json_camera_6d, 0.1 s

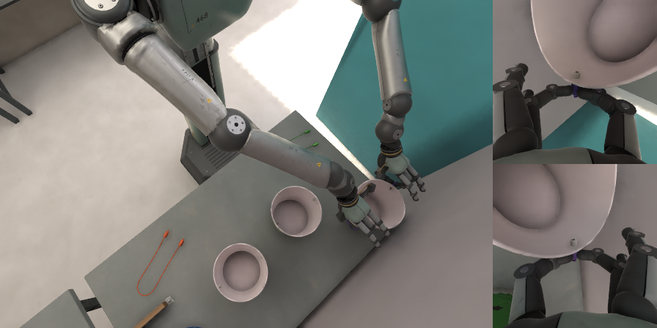R 376 200 888, 50 64 58, 49 35 -80, 4, tips 0 -12 129, 23 77 145, 0 10 131, -23 78 145. L 514 73 937, 37 75 55, -59 -26 76, 4, tips 0 12 129, 23 -77 145, 0 -10 131, -23 -77 145. Base. Camera 1029, -1 -34 -94
{"right": {"position": [0.376, 0.200, 0.888], "rotation": [0.718, -0.683, 0.135, 0.486, 0.352, -0.800], "gripper": 0.004, "thumb": [0.000, -0.012, 0.129], "index": [0.023, 0.077, 0.145], "middle": [0.000, 0.010, 0.131], "ring": [-0.023, 0.078, 0.145]}, "left": {"position": [0.514, 0.073, 0.937], "rotation": [-0.715, 0.608, -0.346, -0.592, -0.261, 0.763], "gripper": 0.004, "thumb": [0.000, 0.012, 0.129], "index": [0.023, -0.077, 0.145], "middle": [0.000, -0.010, 0.131], "ring": [-0.023, -0.077, 0.145]}, "base": [0.000, 0.000, 0.000]}

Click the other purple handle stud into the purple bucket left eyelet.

{"right": {"position": [0.378, 0.199, 0.889], "rotation": [0.716, -0.685, 0.134, 0.487, 0.352, -0.799], "gripper": 0.000, "thumb": [0.000, 0.010, 0.111], "index": [0.023, 0.077, 0.145], "middle": [0.000, -0.023, 0.099], "ring": [-0.023, 0.078, 0.145]}, "left": {"position": [0.510, 0.076, 0.938], "rotation": [-0.716, 0.606, -0.346, -0.591, -0.263, 0.763], "gripper": 0.000, "thumb": [0.000, -0.009, 0.112], "index": [0.023, -0.078, 0.145], "middle": [0.000, 0.023, 0.096], "ring": [-0.023, -0.078, 0.145]}, "base": [0.000, 0.000, 0.000]}
